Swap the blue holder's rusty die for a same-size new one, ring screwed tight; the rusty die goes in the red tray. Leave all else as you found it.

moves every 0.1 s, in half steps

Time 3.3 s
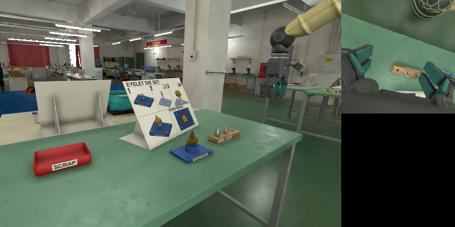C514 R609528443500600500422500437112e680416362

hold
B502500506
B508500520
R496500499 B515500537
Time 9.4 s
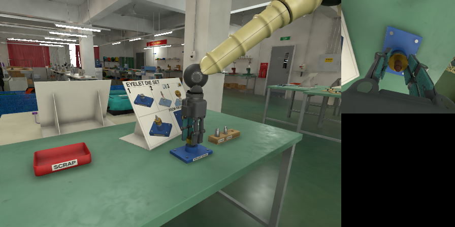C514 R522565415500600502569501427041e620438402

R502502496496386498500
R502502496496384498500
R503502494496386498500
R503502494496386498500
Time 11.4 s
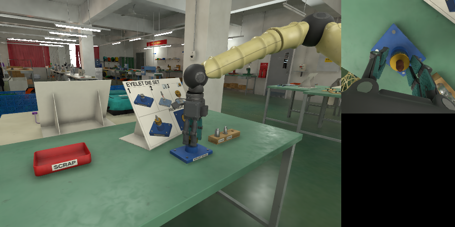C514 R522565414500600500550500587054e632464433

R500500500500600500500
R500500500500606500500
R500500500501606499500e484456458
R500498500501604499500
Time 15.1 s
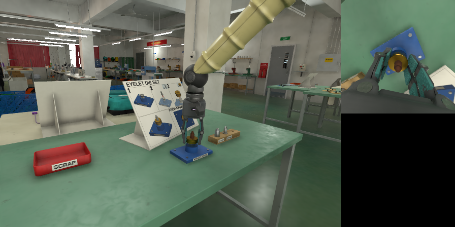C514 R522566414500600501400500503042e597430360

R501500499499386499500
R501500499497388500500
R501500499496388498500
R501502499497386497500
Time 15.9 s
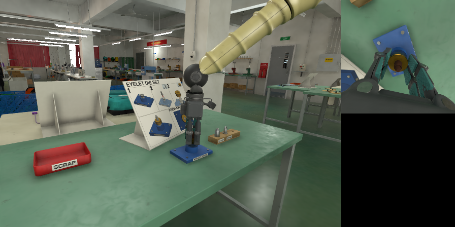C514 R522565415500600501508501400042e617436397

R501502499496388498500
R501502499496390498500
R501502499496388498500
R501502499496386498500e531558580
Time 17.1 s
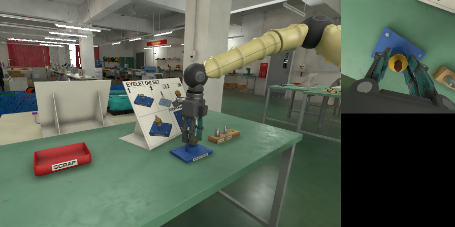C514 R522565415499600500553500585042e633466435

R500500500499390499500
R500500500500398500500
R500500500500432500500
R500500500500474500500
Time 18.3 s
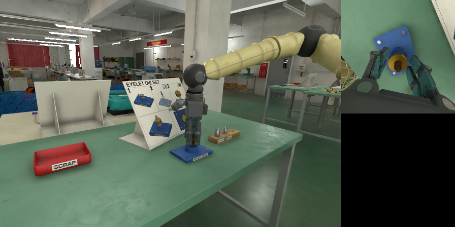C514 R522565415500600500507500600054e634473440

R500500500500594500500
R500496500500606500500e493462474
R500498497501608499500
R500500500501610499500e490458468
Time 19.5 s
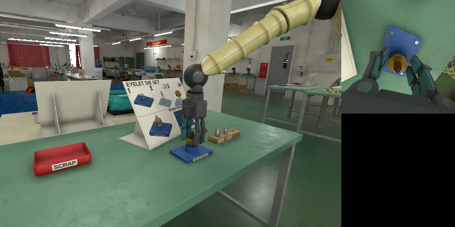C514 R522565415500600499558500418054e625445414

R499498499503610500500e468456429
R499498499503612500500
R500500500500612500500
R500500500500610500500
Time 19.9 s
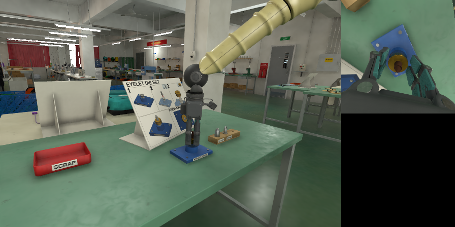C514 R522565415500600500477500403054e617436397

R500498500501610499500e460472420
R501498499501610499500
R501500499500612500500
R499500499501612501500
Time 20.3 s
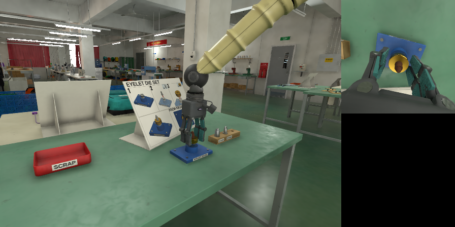C514 R522565415500600500413500451054e608431380

R499498499503612500500
R500498500501612499500e452498417
R500500500500610500500
R500500500500610500500
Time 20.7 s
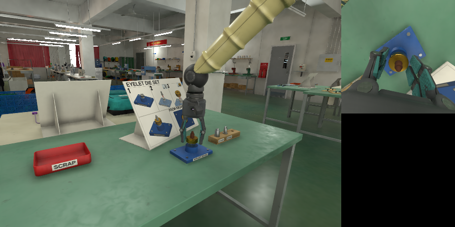C514 R522565415500600500403500523054e598430361

R499500499500596500500
R499498499501556501500
hold
hold
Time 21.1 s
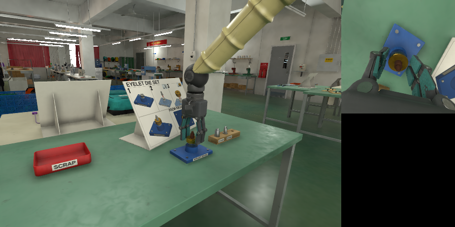C514 R522565415499600500423499563054e592432351

R500500497499498499474
hold
R500500500
hold
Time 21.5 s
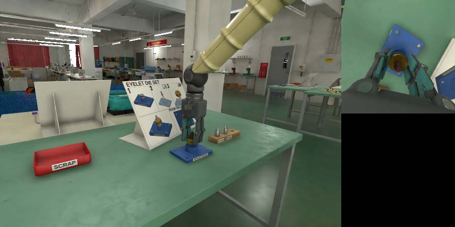C514 R522565414500600500422500563041e592432351

hold
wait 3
R503502500500454500500
R503502500500408500500
R503502500500388500500
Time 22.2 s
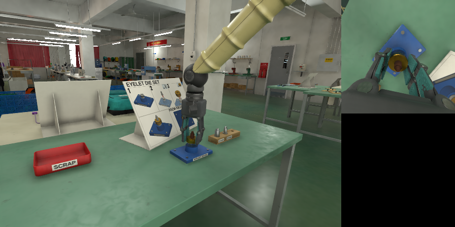C514 R522565414500600500406500534040e596431358

R503502500500386500500
R503502500499386499500e553500595
R503502500499386499500
R503502500499386499500
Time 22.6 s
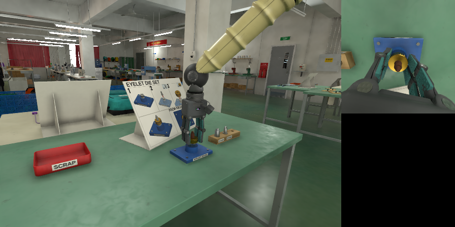C514 R522565414499600501412500453040e606430376

R503502500499386499500
R503502500497388497500
R501502499497388497500
R501502499499386499500e543538590
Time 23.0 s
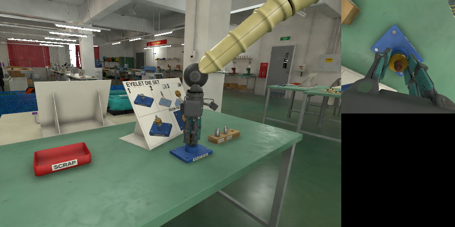C514 R522565415500600500475500403040e616434394

R501502499499384499500
R501502499499386499500
R501502499499386499500
R501502499497386500500
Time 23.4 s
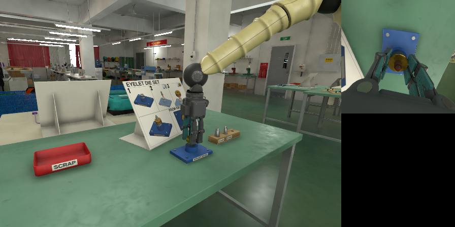C514 R522565415500600501556501417040e623443410

R501502499497388500500e530554575
R501502499497388500500
R501502499497386500500
R501502499496384498500
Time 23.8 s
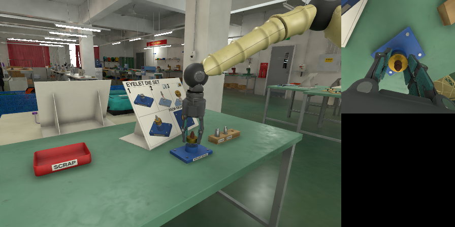C514 R522565415499600501599501486040e629453424

R500502500497386497500e518558553
R500502500499388499500
R500502500499388499500
R500502500499388499500
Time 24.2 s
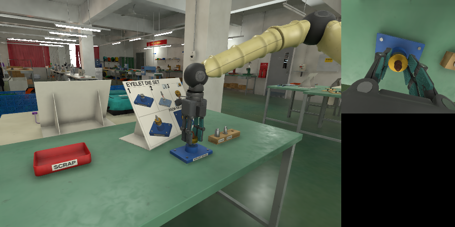C514 R522564415499600501577500564040e633464433

R500502500499390499500e508548536
R500502500499392499500
R500502500499394499500
R501502501499428499500
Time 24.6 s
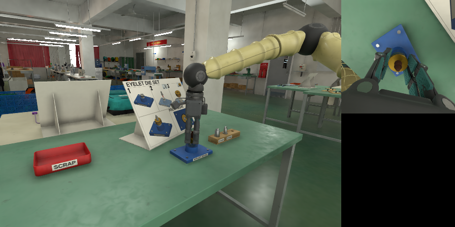C514 R522564415499600500508500600040e634472440

R501502501499470499500
hold
hold
R501502501500500500514
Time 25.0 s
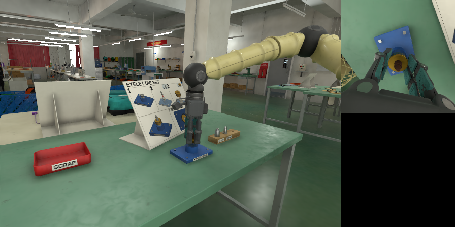C514 R522564415499600500495500600040e634473440

R501502501500500500513e501508504
hold
hold
R499498499499502499500
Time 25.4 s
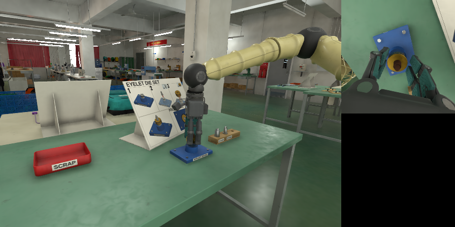C514 R522565416499600500495500600054e635474441

R500498497500536500500
R497500497501578499500
R500498497501600499500e493466477
R499498499500604500500
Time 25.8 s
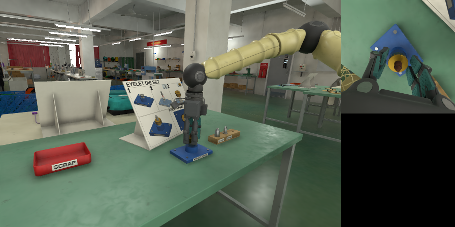C514 R522565415500600500542500591054e633469437

R501500501500608500500
R500498500503610500500e490456466
R500498497503612500500
R500500497500612500500
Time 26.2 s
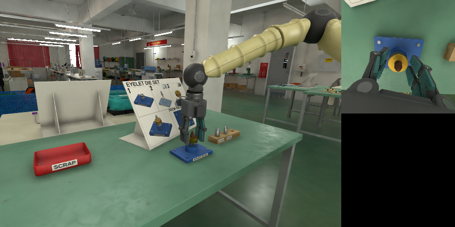C514 R522565415500600500595500531054e631460430

R500498500500612500500e484452455
R500498500501612499500
R501500499501612499500e479452447
R500500497503610500500
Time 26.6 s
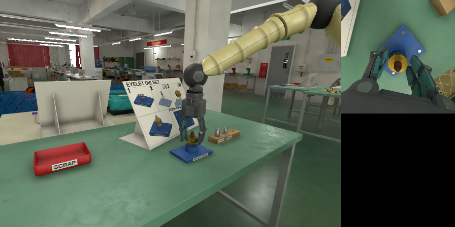C514 R522565415500600500587500450054e627450420

R500498500501610501500
R500498500500612500500e472454436
R500498500500612500500
R500500500501612499500
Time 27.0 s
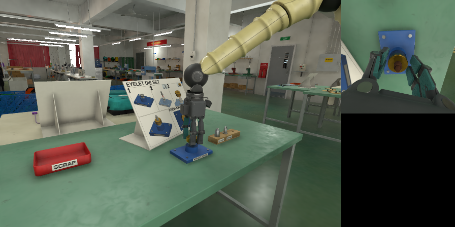C514 R522565415500600500521500402054e621440405

R500500497501612499500e463466423
R499498499501612499500
R500500500500610500500
R500498500501610501500
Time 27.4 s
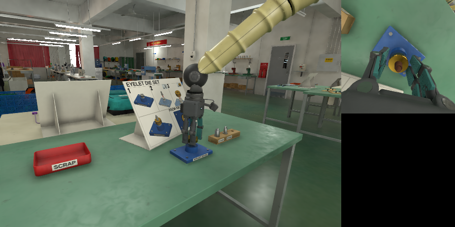C514 R522565415500600500442500419054e613433388

R500498497503612500500
R499498499501610499500e453488418
R500500500500612500500
R501500501500612500500
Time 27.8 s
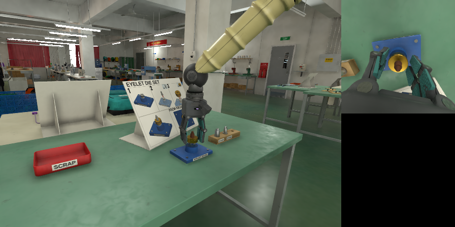C514 R522565414500600500401500489054e603430370

R500498500500580500500
R499498499501536501500
R501502501500508500500
R501502501500500500474
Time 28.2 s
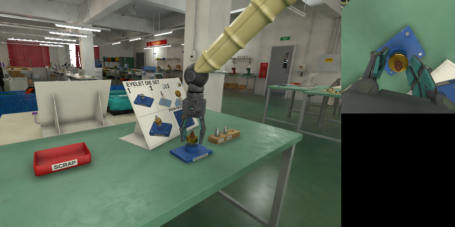C514 R522565415500600500404500526054e598430362

R499500499
hold
hold
hold
hold
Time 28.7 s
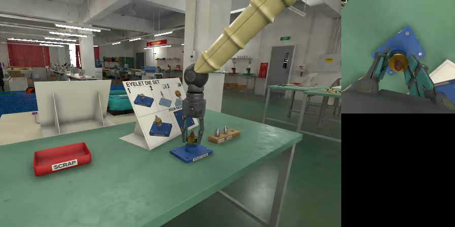C514 R522565415499600500403499526042e598430362

R500498497500454500500
R500498497499406499500
R501500499499388499500
R500500497499388499500e551508592
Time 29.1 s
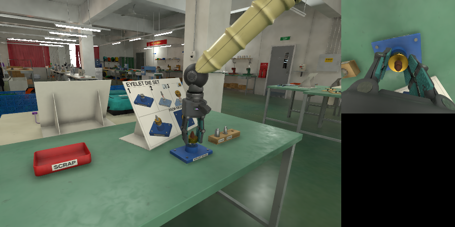C514 R522565415500600501402500482042e605430372

R501500499499388499500
R503500497499386499500
R503500497499386499500
R503500497497386497500
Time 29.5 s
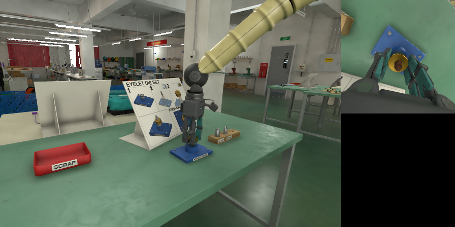C514 R521565415499600501456500410042e615433391

R503500497499388499500
R503500497499386499500e541542587
R501500499499388499500
R503500500499386499500
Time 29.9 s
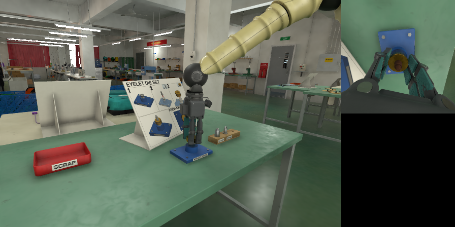C514 R521565415500600501537501407042e622441408

R503500500499386499500
R503500500497388500500e530554570
R503500500497388500500
R501500501499386499500
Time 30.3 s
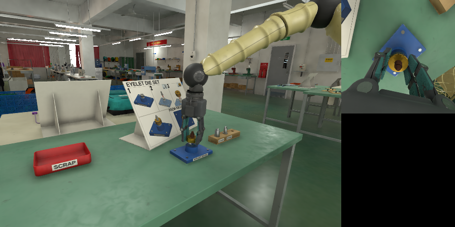C514 R522565415499600501594501465042e628452422

R501500501499386499500e518556556
R501500501499386499500
R501500501499388499500
R501500501499388499500e512550540
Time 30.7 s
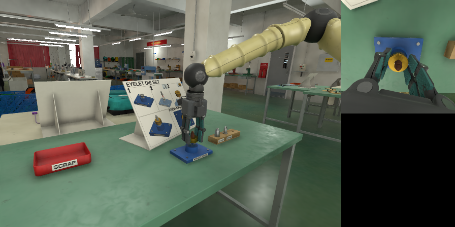C514 R522565415499600501588500547042e632462432

R500500503499390499500
R500498503499394499500
R499498501500394500500e507542529
R499498501500396500500
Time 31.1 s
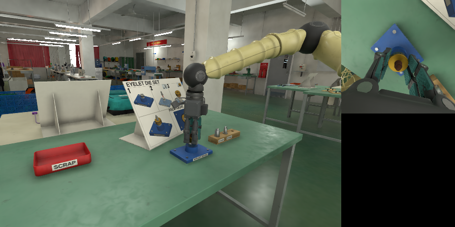C514 R522564415500600500526500596042e634472439

R499498501500430500500
R499500501500472500500
hold
hold
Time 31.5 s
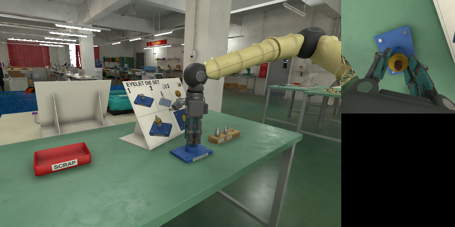C514 R522564415500600500494500600042e635475441

R499500501500502500515
R499500501500502500512
hold
hold
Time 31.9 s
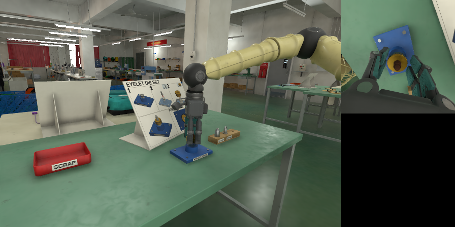C514 R522565416500600500495500600054e634475441

R499498496500502500500
R500498497500536500500
R500500500500578500500e498476486
R500500500500602500500
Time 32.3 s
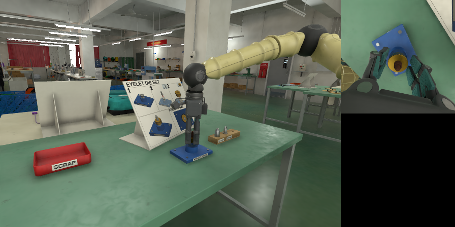C514 R522565416500600500523500597054e634472439

R501498499501608499500e493462474
R501498499501610499500
R499498499503610500500e492458467
R500500500501612501500
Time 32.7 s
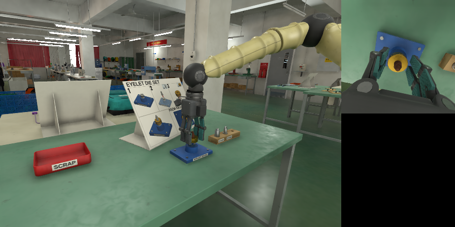C514 R522564415500600500586500551054e632463433

R500500500500612500500
R501498499500612500500e484452455
R500498497501610499500
R500498497501608499500e479452449
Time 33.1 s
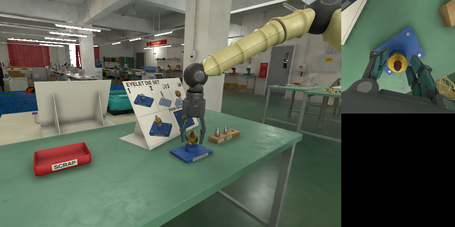C514 R522565415500600500595500469054e629453423

R499498499501608499500
R500500500500612500500
R500498500503612500500e474454435
R500496500503608500500
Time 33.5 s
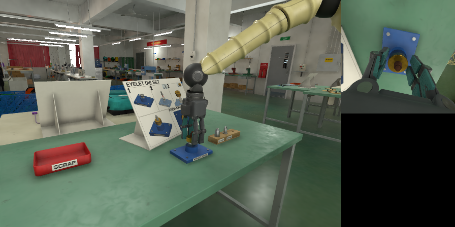C514 R522565415500600500551500414054e624443411

R500498500500610500500
R499500499500610500500
R499500499501610499500
R500498497501608499500e460470420
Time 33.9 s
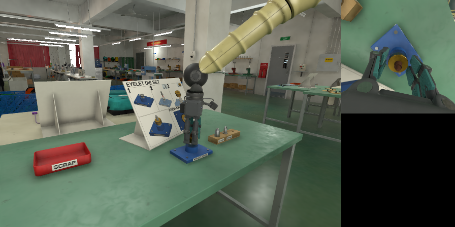C514 R522565415500600500461500408054e616435394

R501498499501608501500
R501498501501610501500
R500500500500612500500
R499498499501610499500e453492418
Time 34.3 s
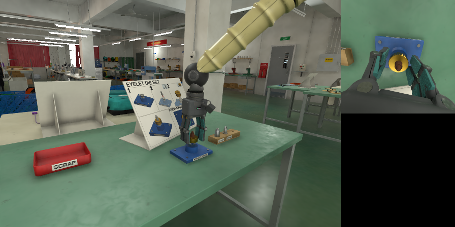C514 R522564414499600500406499466054e607430376

R500498500501608499500
R500500500500576500500
R499500499500532500500
R500500500500506500500
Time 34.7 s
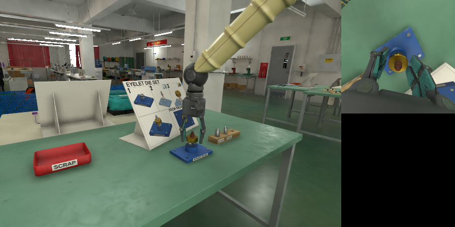C514 R522564414500600500402500520054e600430364

R500500500500500500474
hold
hold
hold
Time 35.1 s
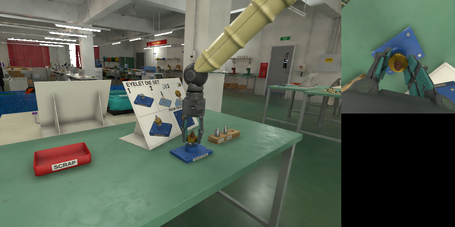C514 R522564414500600500402500520041e600430364

hold
hold
R501500499500454500500
R501500499500408500500
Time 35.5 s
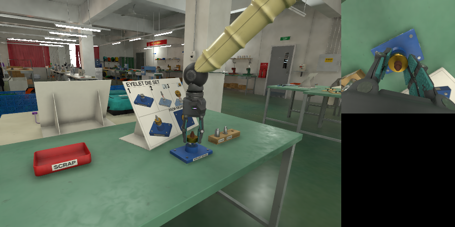C514 R522564414500600501400500498040e601430367

R503500500499390499500
R503500500499388499500
R500500500499388499500e550518595
R500502500499390499500
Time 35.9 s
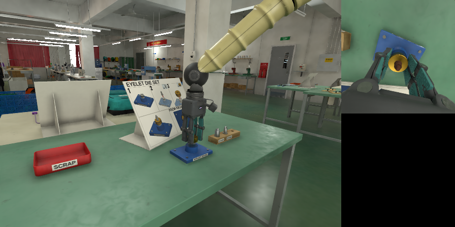C514 R522564415500600501434500425040e612432385

R500502500499390499500
R500502500499388499500
R501502499499390499500
R501502499499390499500
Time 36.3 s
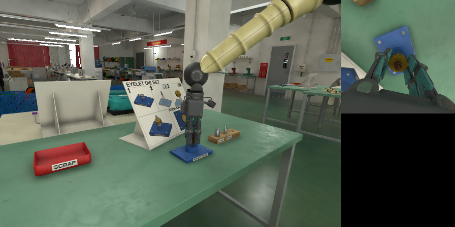C514 R522564415500600501511501401040e620438402

R501502499499390499500e535548581
R501502499497390500500
R501502499497390500500
R501500499497390500500
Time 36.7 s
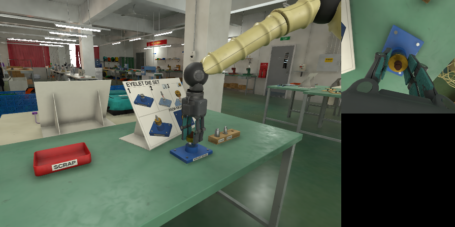C514 R522564415499600501580501441040e627447417

R501500499497388497500
R501500499497390497500e520554558
R501498499497390497500
R501498499497390497500
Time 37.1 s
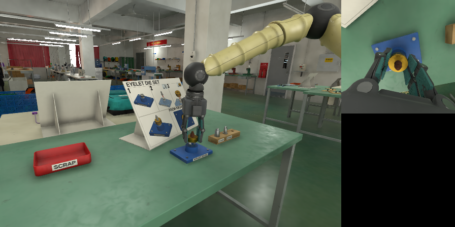C514 R522564415499600501598501520040e631458429

R501496499497390497500
R501496499499390499500e511550539
R501496499499390499500
R501494499499390499500
